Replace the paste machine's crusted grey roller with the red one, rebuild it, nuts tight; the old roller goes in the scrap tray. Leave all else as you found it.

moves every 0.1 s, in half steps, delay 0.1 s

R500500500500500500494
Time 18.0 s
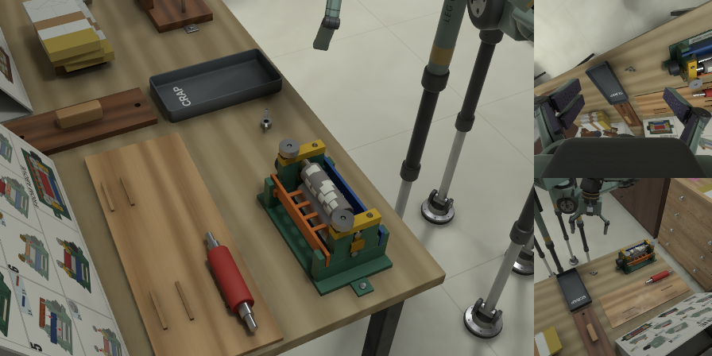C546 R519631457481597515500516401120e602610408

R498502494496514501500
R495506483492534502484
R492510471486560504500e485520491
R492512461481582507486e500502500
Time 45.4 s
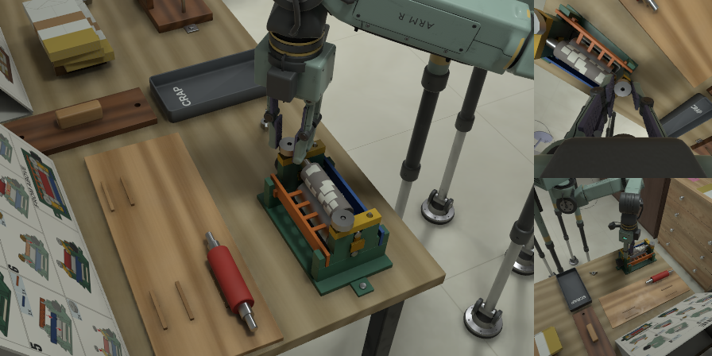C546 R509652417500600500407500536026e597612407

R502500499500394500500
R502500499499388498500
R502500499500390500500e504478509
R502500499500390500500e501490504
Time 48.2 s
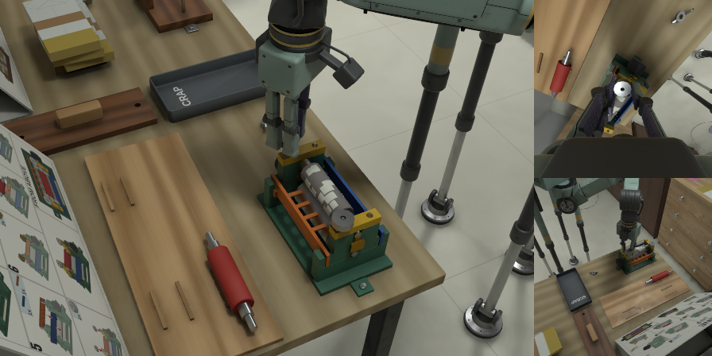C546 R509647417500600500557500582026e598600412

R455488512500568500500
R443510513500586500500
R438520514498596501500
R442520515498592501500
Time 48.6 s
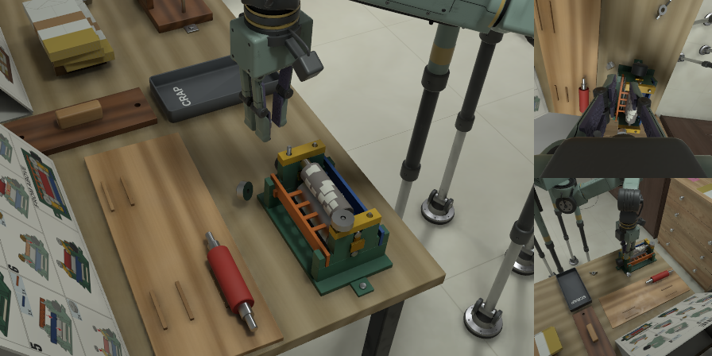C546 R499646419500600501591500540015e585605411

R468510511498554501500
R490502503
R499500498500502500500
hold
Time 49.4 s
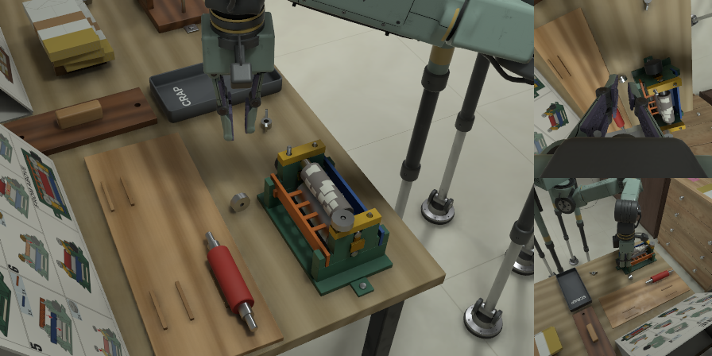C546 R493648421500600500600500508015e580608411

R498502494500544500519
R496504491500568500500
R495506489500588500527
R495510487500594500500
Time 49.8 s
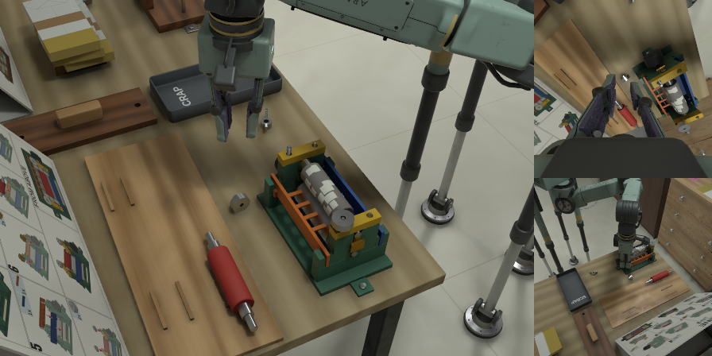C546 R492649419500600500595500469031e579611410

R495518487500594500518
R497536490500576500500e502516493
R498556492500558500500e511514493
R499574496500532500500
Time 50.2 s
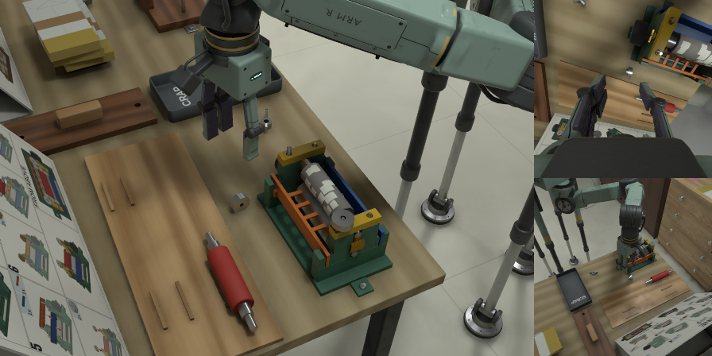C546 R491655417500600500558500419054e579616409

R499580498
R500572500
R500552500
R500536500
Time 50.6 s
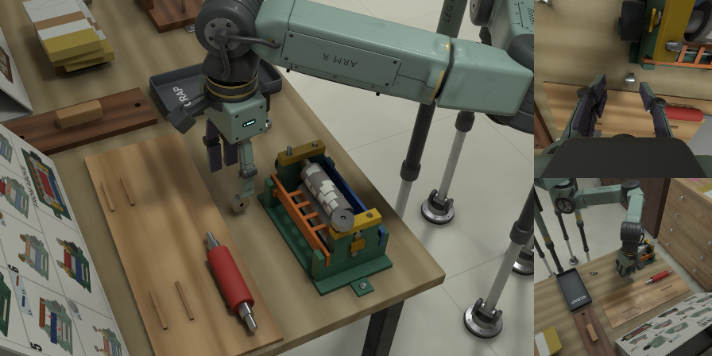C546 R491671417500600500551500414054e580623407

R500526500
R499514504
R496502507
R494494510
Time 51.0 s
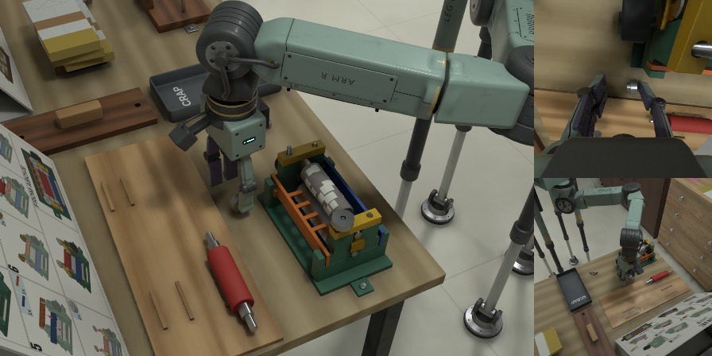C546 R491675417500600500551500414054e580624406

R494494510
R494494510
R494492510
R495484505
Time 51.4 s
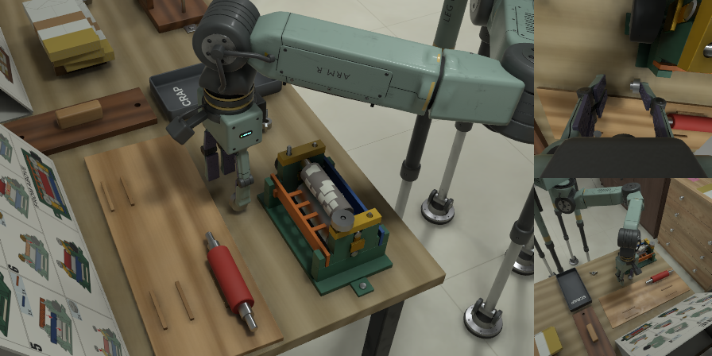C546 R490674419500600500551500414054e578623407

R498478501
R506478492
R511484485
R507492488
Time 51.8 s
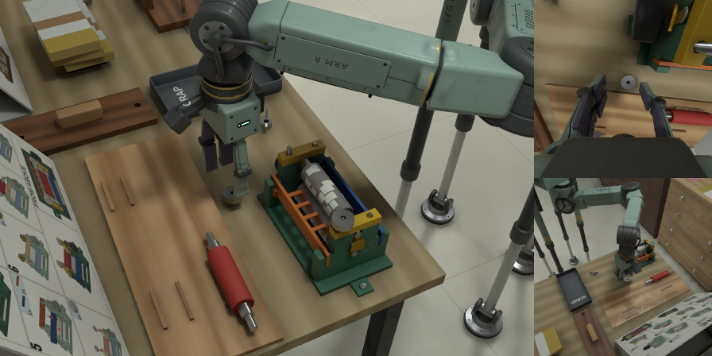C546 R490670419500600500552500414054e579621407

R503498495
hold
hold
hold
R500486500
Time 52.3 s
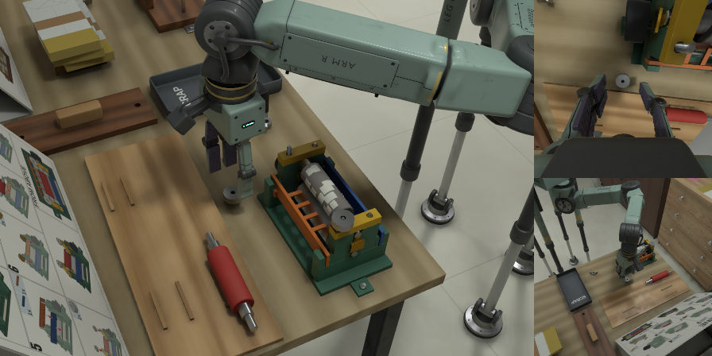C546 R491669418500600500551500414054e579621407

R500468500500502500500
R505444495500514500500
R512430489500532500497
R524430479500560500500
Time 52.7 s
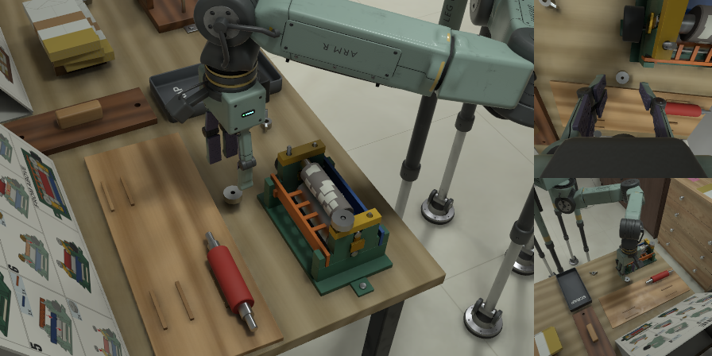C546 R491660417500600500544500410054e580616408

R532446471500582500495
R538462465500594500500e531486498
R538476465500598500500e540474502
R538484465500598500500
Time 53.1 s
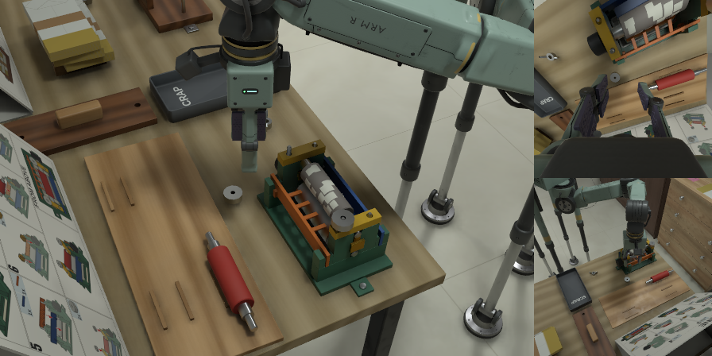C546 R499650410500600500484500401048e587613408

R537488466499596498497e530502496
R536492464499596498500e531492500
R538490465500598500500e531496498
R537490468500596500500e533496500
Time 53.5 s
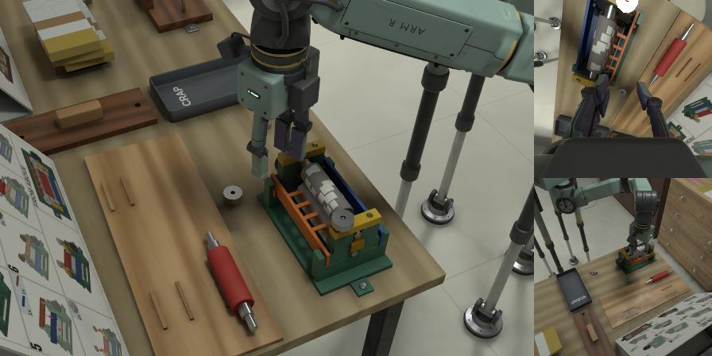C546 R507647402500600500422500438045e594612407

R537492466500598500496e532492502
R537490466500598500500e527500499
R538490465500598500497e530492503
R538490465499598498500e530490505
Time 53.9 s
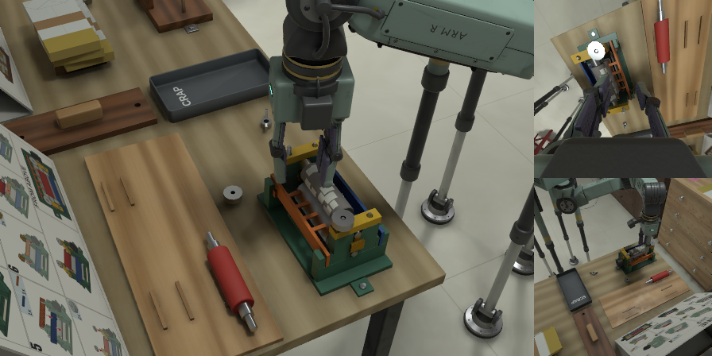C546 R515645395500600501400499506041e601611408

R538490465499598498500
R537496466500598500500e527500501
R535506468500592500500e530500503
R524526479500560500500e522512498
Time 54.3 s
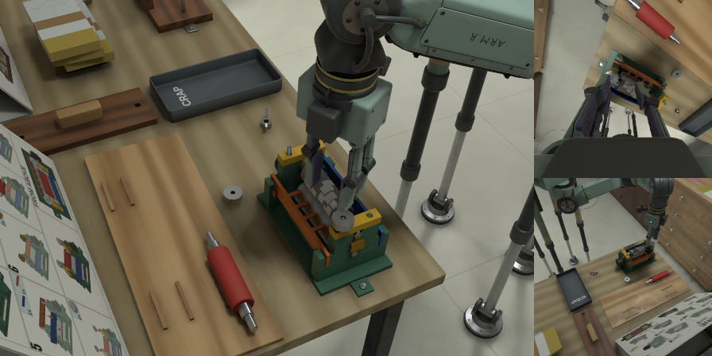C546 R523644387500600500430500571039e607611408

R510548491500528500500e514528492
R501546498
R500532500500502500500
R500516500
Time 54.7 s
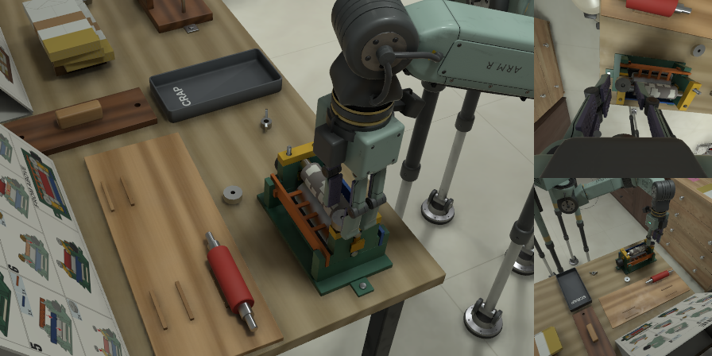C546 R525652385500600500446500584039e609616407

R500506500
hold
hold
hold
R500500500500500500472
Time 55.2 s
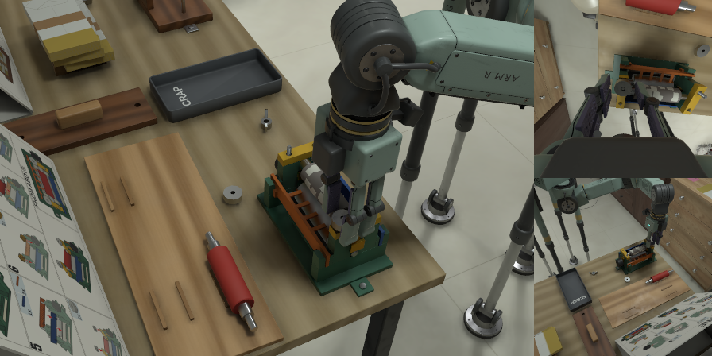C546 R525653385500600500446500584039e610617406

hold
hold
hold
hold
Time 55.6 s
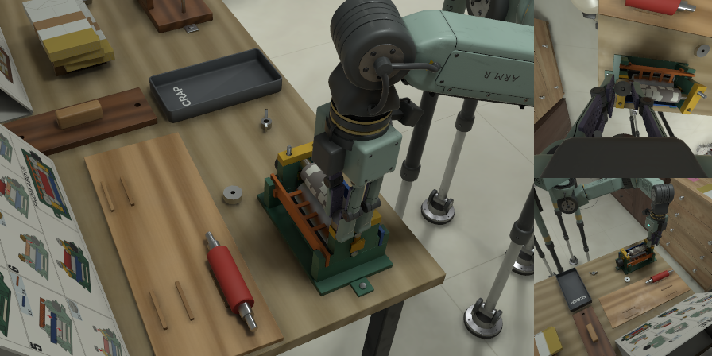C546 R525653385500600501446499584026e610617406

hold
hold
hold
R499500498500474500500
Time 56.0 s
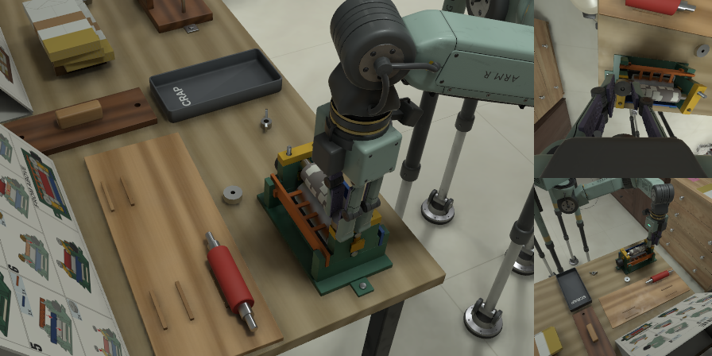C546 R525653385500600501446499584025e610617406

R499500498500430500500
R500500500499398498500
R502500499499388498500
R502500501499386498500
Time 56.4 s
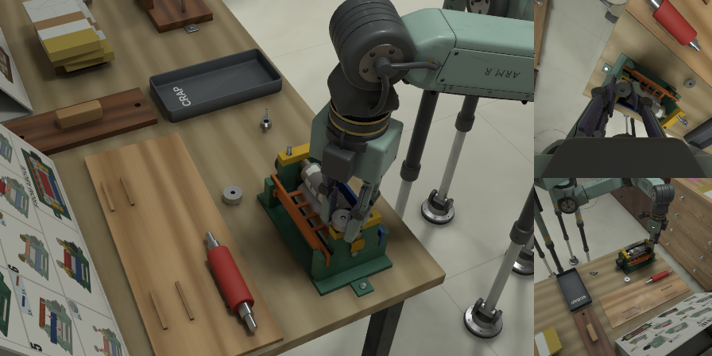C546 R525653385500600500406500533025e610613408

R502500501499390498500
R502500501499390498500
R501500502499392498500e502466514
R501500502499390498500
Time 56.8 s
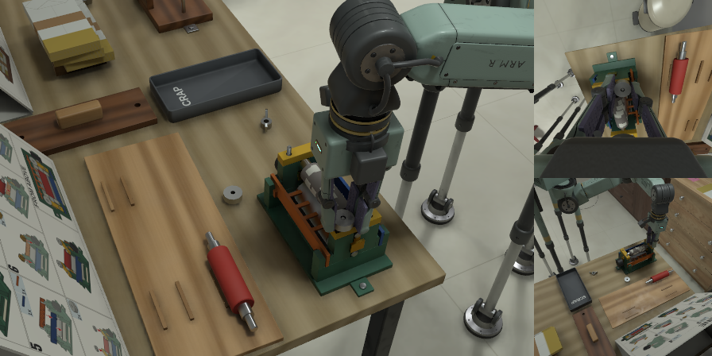C546 R525653385500600500412500452025e611607410

R501500502500392500500e499492502
R501500502500390500500
R501500502502390499500e498504499
R501500502502388499500e499506498
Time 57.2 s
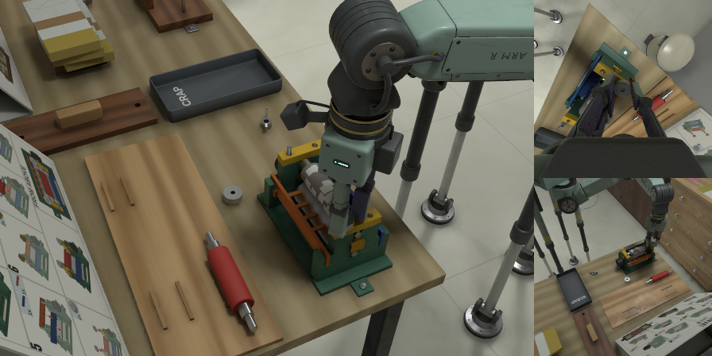C546 R525653385500600500476500403025e611605411

R501500502500390500500e499502498
R499500502500388500500e499504498
R499500502500388500500
R498500501500388500500e498500501
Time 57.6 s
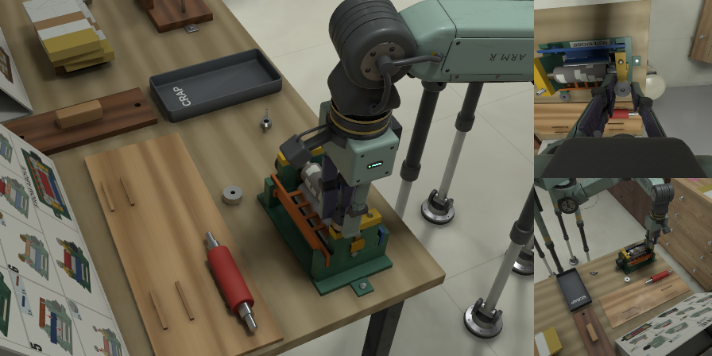C546 R525653385500600500556500417025e611605411

R500500500500390500500e499502498
R500500500500390500500e500500500
R498500501500388500500e498502499
R498500501500388500500
